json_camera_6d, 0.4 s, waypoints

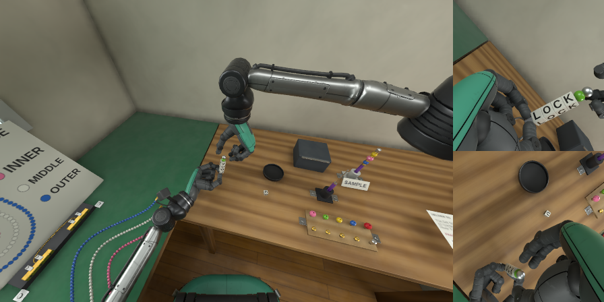R -1 6 449, -54 62 57, 84 32 44, 29, tips 15 25 125, 23 68 125, 6 69 125, -10 41 66, -21 39 59. L -13 74 517, 97 -19 18, 26 69 -67, 0, tips 18 -36 106, 19 -56 108, 6 -45 64, -10 -43 57, -22 -41 52. Base. Head 0 38. Camera 1282, 0 -69 -72
{"right": {"position": [-0.001, 0.006, 0.449], "rotation": [-0.089, -0.718, 0.691, 0.837, 0.322, 0.442], "gripper": 0.029, "thumb": [0.015, 0.025, 0.125], "index": [0.023, 0.068, 0.125], "middle": [0.006, 0.069, 0.125], "ring": [-0.010, 0.041, 0.066], "little": [-0.021, 0.039, 0.059]}, "left": {"position": [-0.013, 0.074, 0.517], "rotation": [-0.002, -0.697, -0.717, 0.260, 0.692, -0.674], "gripper": 0.000, "thumb": [0.018, -0.036, 0.106], "index": [0.019, -0.056, 0.108], "middle": [0.006, -0.045, 0.064], "ring": [-0.010, -0.043, 0.057], "little": [-0.022, -0.041, 0.052]}, "base": [0.000, 0.000, 0.000], "head": [0.001, 0.663]}

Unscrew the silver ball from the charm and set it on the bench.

{"right": {"position": [-0.004, 0.012, 0.455], "rotation": [-0.089, -0.718, 0.690, 0.833, 0.326, 0.446], "gripper": 0.021, "thumb": [0.015, 0.030, 0.125], "index": [0.023, 0.063, 0.125], "middle": [0.006, 0.064, 0.125], "ring": [-0.010, 0.040, 0.066], "little": [-0.021, 0.039, 0.058]}, "left": {"position": [-0.013, 0.074, 0.517], "rotation": [-0.003, -0.697, -0.717, 0.260, 0.692, -0.674], "gripper": 0.000, "thumb": [0.018, -0.040, 0.104], "index": [0.020, -0.052, 0.106], "middle": [0.006, -0.045, 0.064], "ring": [-0.010, -0.043, 0.057], "little": [-0.022, -0.041, 0.052]}, "base": [0.000, 0.000, 0.000], "head": [0.002, 0.663]}
